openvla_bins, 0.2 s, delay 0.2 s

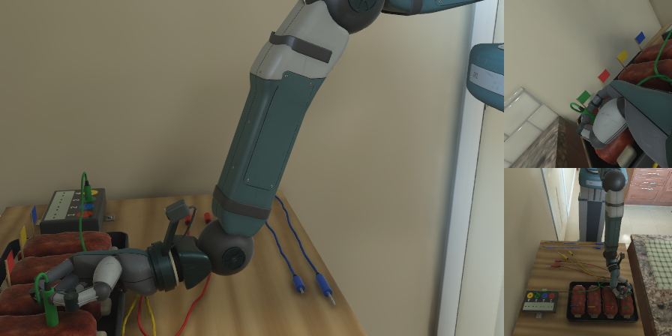R -243 161 660, -54 39 -74, -83 -8 56, 0, tips 20 37 104, 19 57 108, 6 45 63. Base. Camera 444, 0 -95 -32

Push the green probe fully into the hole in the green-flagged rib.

128 121 126 128 128 128 0 128 128 128 128 128 128 128 128 128 128 128 128
